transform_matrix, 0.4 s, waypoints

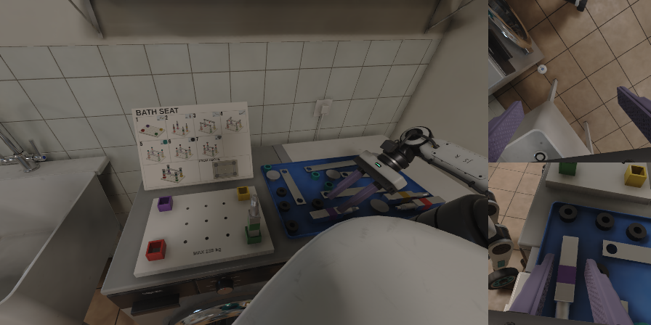R 200 -539 76, 37 56 -74, 83 -55 -1, 42. L 400 239 286, 0 0 -100, -48 88 0, 128. Base. Head -46 37. Camera 131 -62 521, 56 -57 -60, -72 -70 0
right matrix: 0.412 0.833 0.370 0.200 0.613 -0.553 0.564 -0.539 0.674 -0.005 -0.739 0.076; gripper: 0.042
left matrix: -0.876 -0.482 -0.001 0.400 -0.482 0.876 -0.002 0.239 0.002 -0.002 -1.000 0.286; gripper: 0.128
base: 0.000 0.000 0.000
head: -0.799 0.648

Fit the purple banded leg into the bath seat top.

right matrix: 0.407 0.838 0.364 0.199 0.619 -0.546 0.564 -0.538 0.672 -0.004 -0.741 0.024; gripper: 0.036
left matrix: -0.876 -0.482 -0.001 0.400 -0.482 0.876 -0.002 0.240 0.002 -0.002 -1.000 0.285
